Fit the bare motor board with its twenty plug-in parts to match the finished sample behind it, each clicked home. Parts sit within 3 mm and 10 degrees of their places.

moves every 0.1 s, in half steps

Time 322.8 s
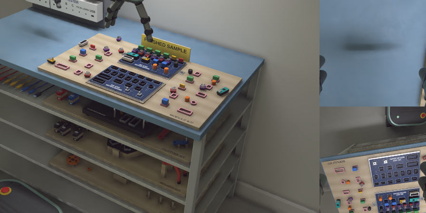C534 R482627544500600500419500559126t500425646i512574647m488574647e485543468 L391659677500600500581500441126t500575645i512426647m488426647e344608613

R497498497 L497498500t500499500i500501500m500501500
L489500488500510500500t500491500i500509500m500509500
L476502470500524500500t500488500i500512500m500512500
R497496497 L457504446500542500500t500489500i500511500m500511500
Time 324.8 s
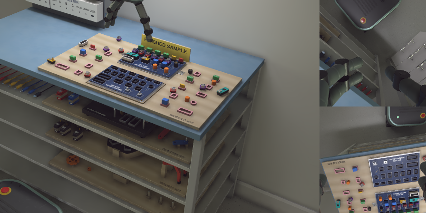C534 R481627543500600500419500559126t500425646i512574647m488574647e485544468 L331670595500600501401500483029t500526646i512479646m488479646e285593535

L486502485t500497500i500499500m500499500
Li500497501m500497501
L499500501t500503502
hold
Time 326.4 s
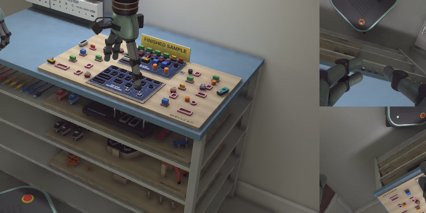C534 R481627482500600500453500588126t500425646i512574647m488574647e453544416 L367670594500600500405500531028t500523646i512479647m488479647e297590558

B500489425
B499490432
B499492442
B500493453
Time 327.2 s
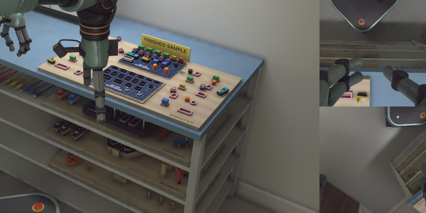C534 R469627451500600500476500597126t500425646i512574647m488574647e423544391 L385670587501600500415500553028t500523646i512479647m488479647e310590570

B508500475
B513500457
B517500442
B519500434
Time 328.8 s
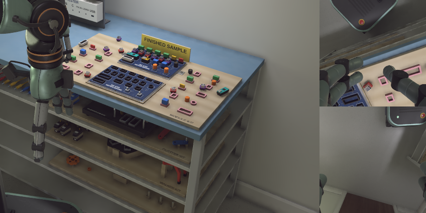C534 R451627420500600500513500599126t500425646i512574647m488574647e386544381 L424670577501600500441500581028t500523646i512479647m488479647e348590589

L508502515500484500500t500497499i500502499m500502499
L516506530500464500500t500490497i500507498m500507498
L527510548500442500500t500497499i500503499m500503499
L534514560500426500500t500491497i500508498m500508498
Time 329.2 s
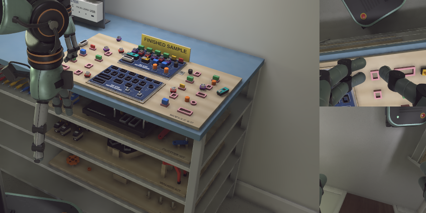C534 R451627420500600500513500599126t500425646i512574647m488574647e386544381 L428672584501600501420500560018t500518644i512483645m488483645e352591602

L541518569500416500500t500501501i500500501m500500501
L543520571499412501500t500503502i500498501m500498501
L546522574500404500500
L547524577500400500500
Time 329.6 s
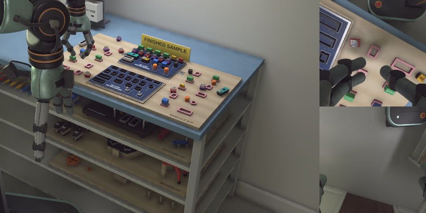C534 R451627420500600500513500599126t500425646i512574647m488574647e386544381 L437676599500600501400500501020t500519645i512482646m488482646e368588627

L545522575500400500500
L547518580500400500500
L545514578500400500500
L542510573501408499500
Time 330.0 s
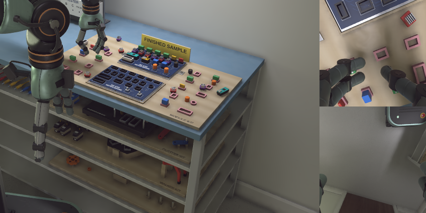C534 R451627420500600500513500599126t500425646i512574647m488574647e386544381 L446680614499600500423499436021t500520646i512482646m488482646e382582641

L534512558501424499500
L525516544500442497500
L514518526499466499500
L503520511500486500500
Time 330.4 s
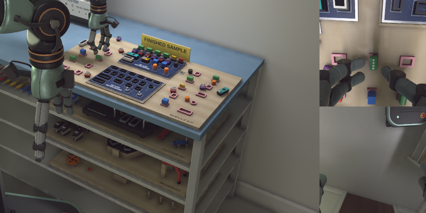C534 R451627420500600500513500599126t500425646i512574647m488574647e386544381 L451683622500600499450499414021t500520646i512482646m488482646e388581644

L500514500
hold
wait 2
L497500500
L497502500
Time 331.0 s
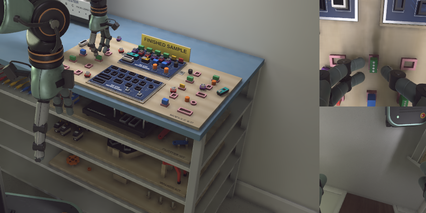C534 R451627420500600500513500599126t500425646i512574647m488574647e386544381 L451685622499600500450500414021t500520646i512482646m488482646e387583642

L496506499
L496512499501500499500
L497516500
L499516499
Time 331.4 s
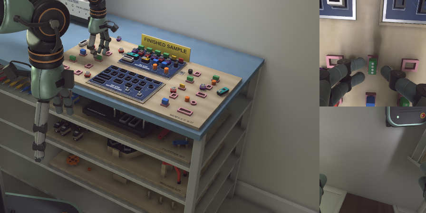C534 R451627420500600500513500599126t500425646i512574647m488574647e386544381 L450687622500600500450500414021t500520646i512482646m488482646e386586639

L500514500
L497510500
hold
hold
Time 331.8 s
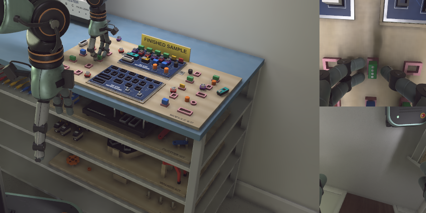C534 R451627420500600500513500599126t500425646i512574647m488574647e386544381 L450690622500600500450500414021t500520646i512482646m488482646e385588637

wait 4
L499498501
hold
hold
L500498500t500498500i500501500m500501500
L501498499t500495500i500504500m500504500
Lt500495500
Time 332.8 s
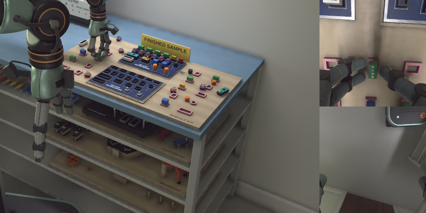C534 R451627420500600500513500599126t500425646i512574647m488574647e386544381 L450689622500600500450500414017t500517646i512483646m488483646e385588638

Lt500495500i500504500m500504500
L497500500500498500500t500495500i500504500m500504500
L497498500t500496500i500504500m500504500
L497494500t500499500i500504500m500504500
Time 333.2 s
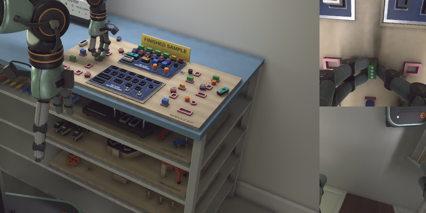C534 R451627420500600500513500599126t500425646i512574647m488574647e386544381 L450689622500600500451500413010t500513646i512487647m488487647e385588637

L499486501t500494497i500504498m500504498
L499468501t500483492i500511495m500511495
L501454499t500475486i500516492m500516492
L513452485t500478488m500515493
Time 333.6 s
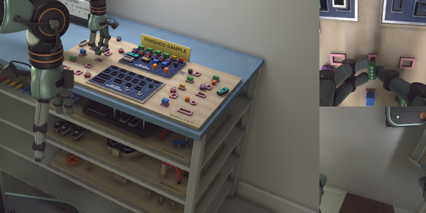C534 R451627420500600500513500599126t500425646i512574647m488574647e386544381 L451682622500600501450501413006t500511645i512488646m488488646e387582643

L532460467501502499500t500479489m500516493
L555472447503502497500i500517493
L571484430505500497500
L579496421505498497500
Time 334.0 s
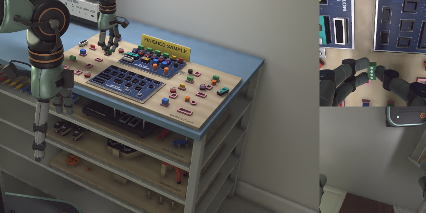C534 R451627420500600500513500599126t500425646i512574647m488574647e386544381 L463678611502600503450503413006t500511645i512488646m488488646e389592635

L579502421505500497500
L566510436505500497500
L546516455
L523522478
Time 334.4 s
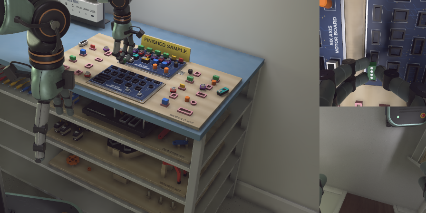C534 R451627420500600500513500599126t500425646i512574647m488574647e386544381 L475680599503600506450507413006t500511645i512488646m488488646e396610613

L507526493
L496522502
L496514502
L499506501
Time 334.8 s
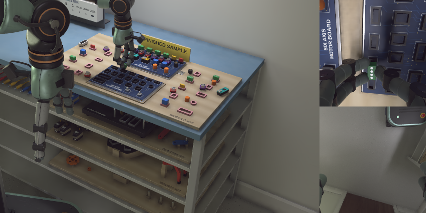C534 R451627420500600500513500599126t500425646i512574647m488574647e386544381 L475684598503600506450507413006t500511645i512488646m488488646e397611609

hold
hold
hold
L497502503500504500500
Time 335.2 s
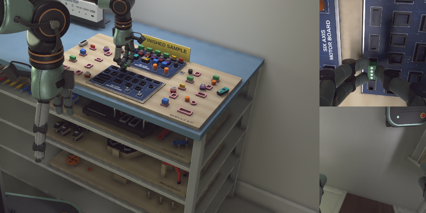C534 R451627420500600500513500599126t500425646i512574647m488574647e386544381 L476685598503600506450507413006t500511645i512487646m488488646e397612609

L497504503500508500500
L496508504
L495508503
L496508502
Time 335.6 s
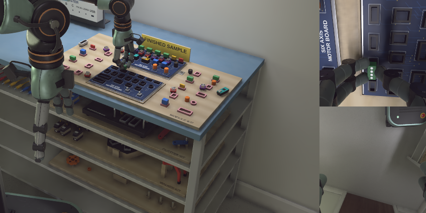C534 R451627420500600500513500599126t500425646i512574647m488574647e386544381 L475686599504600506447507415006t500511645i512488646m488488646e397612609

hold
hold
hold
hold
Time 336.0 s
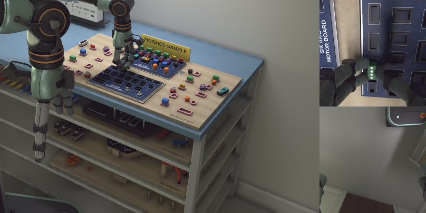C534 R451627420500600500513500599126t500425646i512574647m488574647e386544381 L475687599504600506447507415006t500511645i512488646m488488646e397612608

hold
Lt500480490i500517492
L497500503
hold
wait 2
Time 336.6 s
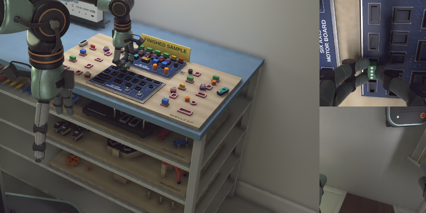C534 R451627420500600500513500599126t500425646i512574647m488574647e386544381 L475687599504600506447507415006t500511645i512488646m488488646e396612608

L497504503
L497514503
L496524502
L496524502
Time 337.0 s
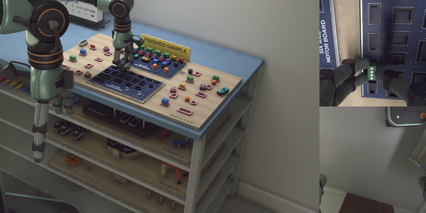C534 R451627420500600500513500599126t500425646i512574647m488574647e386544381 L475688599504600506447507415006t500510644i512488646m488488646e397612608

L497520503499500501500t500478488m500517493
L497508503t500477487i500519492m500519492
L497496503t500476486i500520491m500520491
L497496503t500475486i500521491
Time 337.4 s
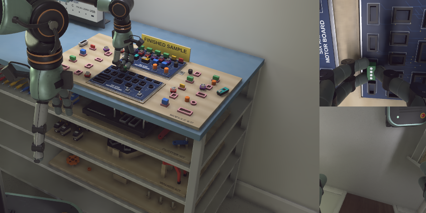C534 R451627420500600500513500599126t500425646i512574647m488574647e386544381 L475687598504600506447507415005t500510644i512487646m488488646e397612608

L497496503
hold
hold
L497500503t500481491i500515494m500515494
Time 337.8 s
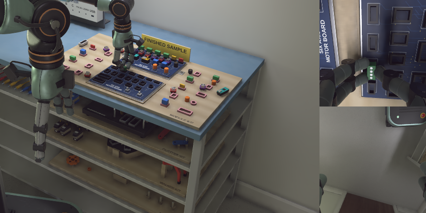C534 R451627420500600500513500599126t500425646i512574647m488574647e386544381 L475687599503600505447506415006t500510644i512487646m488487646e397612608

Lt500494497i500505498m500505498
Lt500501500i500499500m500499500
L497498503t500502500i500498500m500498500
L497490503t500503500i500497500m500497500
L497480500t500503500i500496500m500496500
L500472500t500508500i500494500m500495500
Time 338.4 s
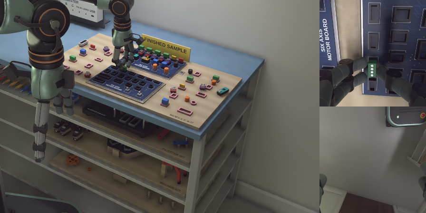C534 R451627420500600500513500599126t500425646i512574647m488574647e386544381 L475685599503600506447506415013t500514645i512484646m488484646e396611609

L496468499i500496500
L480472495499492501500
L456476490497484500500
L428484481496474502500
